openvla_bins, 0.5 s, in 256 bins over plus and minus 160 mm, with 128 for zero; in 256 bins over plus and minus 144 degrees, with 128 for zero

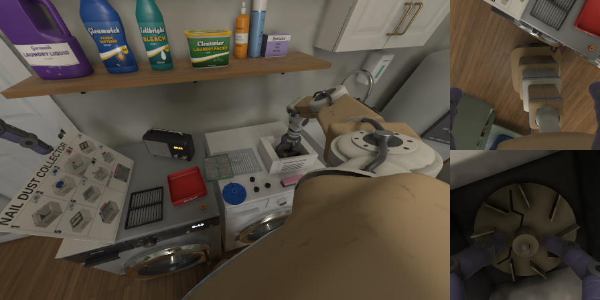R 333 27 836, 0 72 70, -99 -12 12, 37, tips 0 -28 146, 0 26 147. L -341 31 197, 0 72 70, 71 -49 51, 126, tips 0 75 146, 0 -74 147. Base. Head -45 44. Camera 646, 0 -72 -70

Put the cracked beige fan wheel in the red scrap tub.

128 128 128 128 128 128 56 128 133 127 128 123 128 128 128 128 128 128 128 255 128 128 128 128 128 128 128 128 128 128 128
